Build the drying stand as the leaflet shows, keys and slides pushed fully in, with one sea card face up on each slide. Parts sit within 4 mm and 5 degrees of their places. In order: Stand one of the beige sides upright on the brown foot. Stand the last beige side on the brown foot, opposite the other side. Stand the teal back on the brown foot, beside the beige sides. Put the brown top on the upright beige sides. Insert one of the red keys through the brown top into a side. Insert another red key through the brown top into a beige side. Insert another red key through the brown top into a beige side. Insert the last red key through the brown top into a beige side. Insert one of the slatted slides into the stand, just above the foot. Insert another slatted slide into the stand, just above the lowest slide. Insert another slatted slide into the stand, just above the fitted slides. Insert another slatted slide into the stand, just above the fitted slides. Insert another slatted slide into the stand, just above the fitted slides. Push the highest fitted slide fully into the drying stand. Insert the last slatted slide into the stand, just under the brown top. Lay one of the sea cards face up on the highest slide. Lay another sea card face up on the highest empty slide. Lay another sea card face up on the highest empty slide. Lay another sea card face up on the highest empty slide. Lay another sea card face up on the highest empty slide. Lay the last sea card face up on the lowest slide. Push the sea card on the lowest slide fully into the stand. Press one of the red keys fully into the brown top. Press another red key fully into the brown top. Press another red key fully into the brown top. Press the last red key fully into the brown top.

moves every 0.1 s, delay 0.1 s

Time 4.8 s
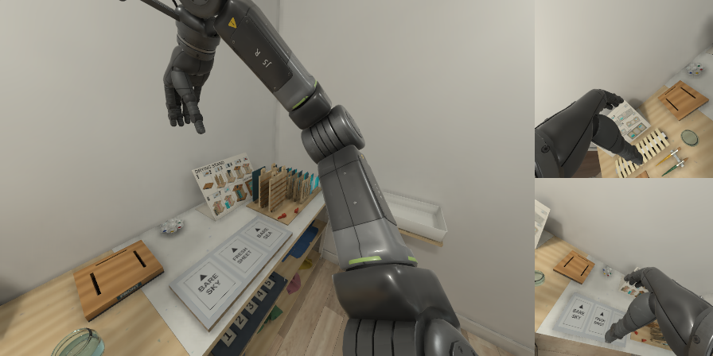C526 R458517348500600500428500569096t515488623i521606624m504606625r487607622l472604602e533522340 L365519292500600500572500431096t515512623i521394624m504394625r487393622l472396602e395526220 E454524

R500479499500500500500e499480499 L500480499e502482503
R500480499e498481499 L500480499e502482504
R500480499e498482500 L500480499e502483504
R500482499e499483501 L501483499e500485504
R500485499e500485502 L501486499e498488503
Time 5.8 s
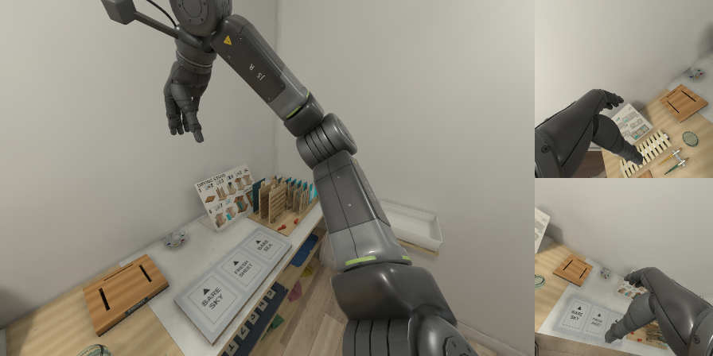C525 R456520350500600500428500569096t515488623i521606624m504606625r487607622l472604602e531524342 L363522294500600500572500431096t515512623i521394624m504394625r487393622l472396602e393530224 E454524

L501497498500500500500
hold
B501497496
B505490485
B511479470
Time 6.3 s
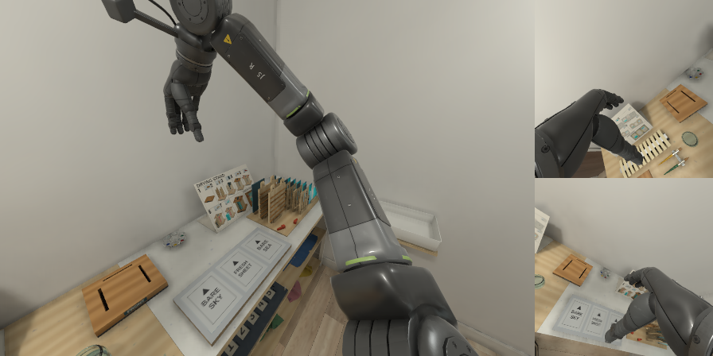C525 R456520350500600500428500569096t515488623i521606624m504606625r487607622l472604602e531524343 L363522294500600500572500431096t515512623i521394624m504394625r487393622l472396602e394529224 E454524

B517467455
R505502508499500500500 B521457442
B523451432
B524447427
B525446426
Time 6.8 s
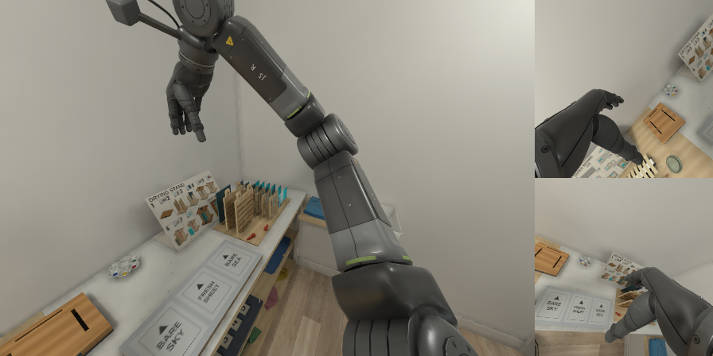C525 R456521351500600500428500569096t515488623i521606624m504606625r487607622l472604602e529525340 L364522295500600500572500431096t515512623i521394624m504394625r487393622l472396602e394529219 E454524

B524448429
R501496494 B521454436
B518462447
B514472460
B509483476
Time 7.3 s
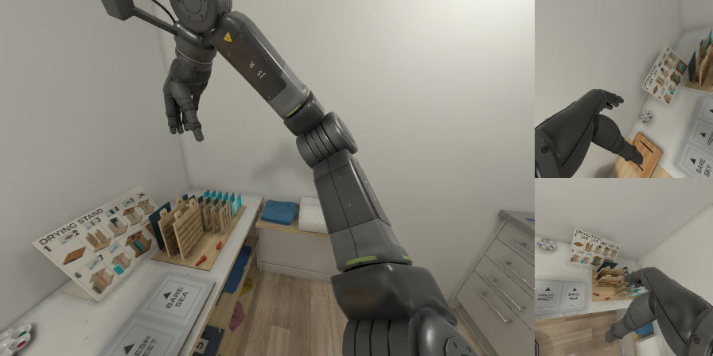C525 R456520348500600500428500569096t515488623i521606624m504606625r487607622l472604602e530524340 L364521293499600499572500431096t515512623i521394624m504394625r487393622l472396602e392529222 E454524

B505492489
B508494488
B517488474
B528479457
B537471444
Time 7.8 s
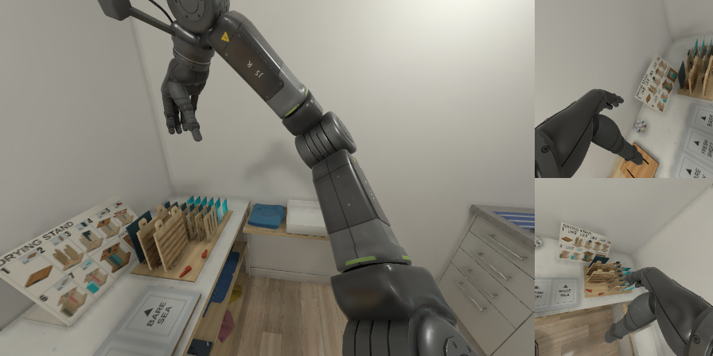C524 R455519350500600501427499569096t515488623i521606624m504606625r487607622l472604602e529524345 L363521294500600501572501431096t515512623i521394624m504394625r487393622l472396602e394530225 E454524

B544466433
L502501510 B547463428
B548461426
B545463430
B542467435
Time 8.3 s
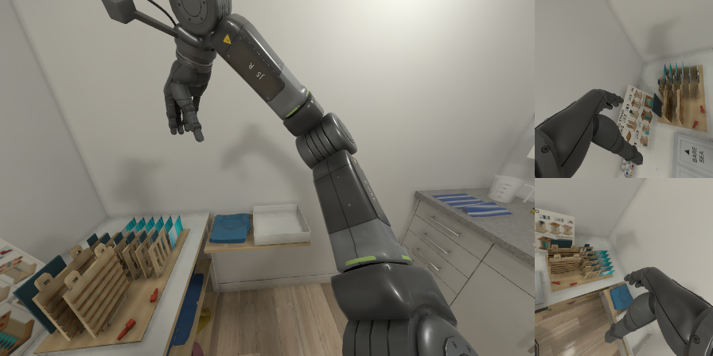C525 R456520349500600499428501569096t515488623i521606624m504606625r487607622l472604602e529524338 L364522294500600499572499431096t515512623i521394624m504394625r487393622l472396602e395529217 E454524

B535472445
B526479459
B516487474
hold
hold
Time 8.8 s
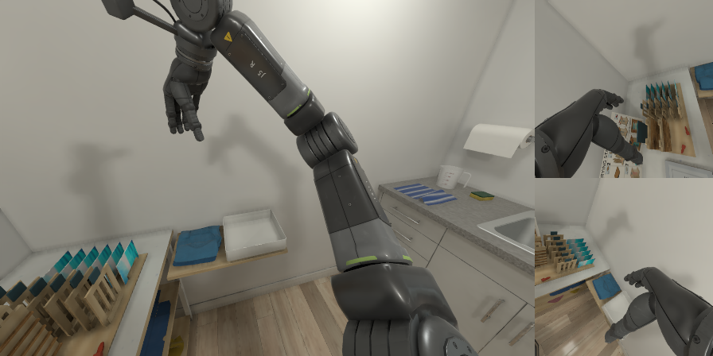C525 R456520348500600499428500569096t515488623i521606624m504606625r487607622l472604602e531524339 L364522293500600499572500431096t515512623i521394624m504394625r487393622l472396602e393529220 E454524

hold
hold
hold
hold
hold
